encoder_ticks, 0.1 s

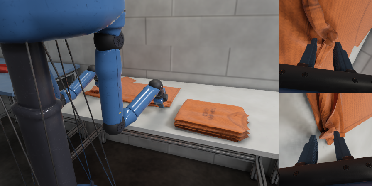R joints 19 -8 120 13 -74 71, 499 -309 38, 64 1 -77, 77 1 64, 36. L joints -10 6 107 -7 -75 -80, 599 152 56, 64 1 -77, 77 0 64, 36. Torso joints 627. Base. Camera -589 -615 599, 85 36 -40, 38 -93 -3
2263,1951,3416,2194,1208,2859,36,1934,2120,3271,1965,1199,1134,36,627,0,0,2048

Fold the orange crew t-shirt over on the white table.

2260,1957,3398,2194,1220,2859,36,1935,2125,3255,1966,1210,1134,36,627,0,0,2048
